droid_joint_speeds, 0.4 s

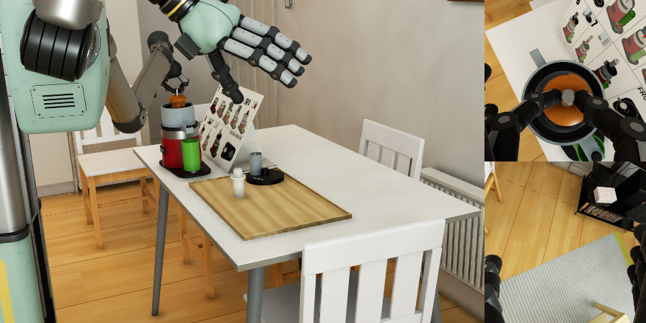R joints 160 -6 97 137 68 17 -168, 393 -462 528, 67 2 -74, 44 -81 38, 126, tips 0 -75 145, 23 74 147, 0 74 147, -23 74 147. L joints 13 30 61 93 24 -87 72, 314 866 289, 20 58 -79, 94 -34 -1, 10, tips 0 17 144, 23 -78 145, 0 -11 146, -23 -79 145. Torso joints 809. Base. Camera 238 -1326 680, 13 95 -30, 99 -15 -5

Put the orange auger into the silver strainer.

[0.00, 0.00, 0.00, 0.00, 0.00, 0.00, 0.00, 0.00, 0.000, 0.000, 0.000, 0.000, 0.000, 0.000, 0.000, 0.000, 0.000, 0.000, 0.000, 0.000, -0.01, -0.02, 0.00, -0.03, 0.00, 0.06, -0.01, 1.00, 0.000, 0.000, 0.000, 0.000, 0.000, 0.000, 0.000, 0.000, 0.000, 0.000, 0.000, 0.000, 0.000, 0.000, 0.000, 0.000]
